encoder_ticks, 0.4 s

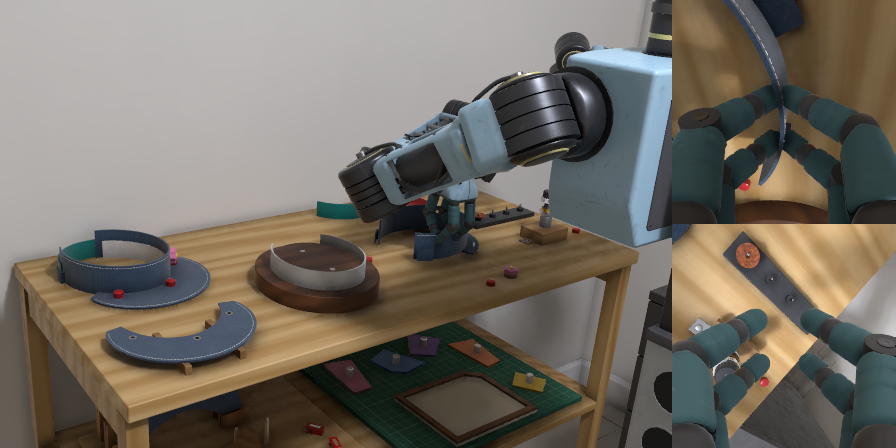R joints 55 63 -48 121 64 -93 91, 492 -270 976, 38 -3 -93, 67 -69 29, 21, tips 19 -19 131, 19 19 131, -19 19 131, -19 -19 131. L joints 57 15 -71 97 55 -100 67, 430 -2 853, 7 0 -100, -99 9 -7, 0, tips 19 4 130, 19 -8 131, -19 -8 130, -19 4 130. Torso joints 680. Base. Camera -548 987 1365, 75 -56 -34, -58 -81 5
2669,2765,1506,3419,2771,994,3084,21,19,-19,131,19,19,131,-19,19,131,-19,-19,131,2693,2219,1242,3151,2673,907,2816,0,19,4,130,19,-8,131,-19,-8,130,-19,4,130,680,0,0,2048

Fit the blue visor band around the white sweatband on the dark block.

2668,2767,1507,3420,2771,996,3084,21,19,-19,131,19,19,131,-19,19,131,-19,-19,131,2782,2220,1260,3182,2766,852,2853,0,19,-23,111,19,31,98,-19,30,98,-19,-32,98,680,0,0,2048
